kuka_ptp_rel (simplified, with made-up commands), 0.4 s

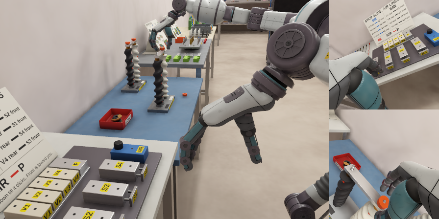R joints 94 83 -53 68 98 -67 -26, 681 -802 341, 0 0 -100, 99 14 0, 51, tips 22 22 153, 34 93 155, 9 93 155. L joints 80 87 -42 139 66 -75 54, 542 346 329, 0 0 -100, -100 0 0, 119, tips 22 14 152, 30 -130 154, 6 -130 154. Torso joints 422. Base. Camera 650 850 664, 2 -92 -40, -100 0 -4

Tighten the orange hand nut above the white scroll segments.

R: PTP_REL {A1 1.01, A2 0.29, A3 -1.47, A4 0.17, A5 0.43, A6 0.37, A7 -0.06}
R: GRIP(50.7)
L: PTP_REL {A1 -0.06, A2 0.27, A3 -0.02, A4 0.10, A5 0.05, A6 0.25, A7 0.03}
